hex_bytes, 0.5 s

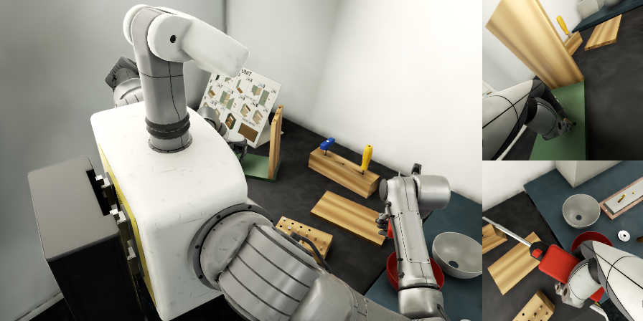R 401 789 732, -56 69 45, 74 66 -9, 0, tips 17 39 130, 24 56 131, 6 49 130, -11 56 129. L -11 931 1204, 4 100 0, -97 3 -24, 0, tips 17 -40 134, 17 -60 135, 7 -47 74, -11 -45 65. Base. Camera 1736, 0 61 79, 100 0 0

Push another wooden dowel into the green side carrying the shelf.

800800800800800800FFF8008008008008008008008008008008008007FB7EF81F85481A7FFFFF800800800800800800800800800800800800800800800
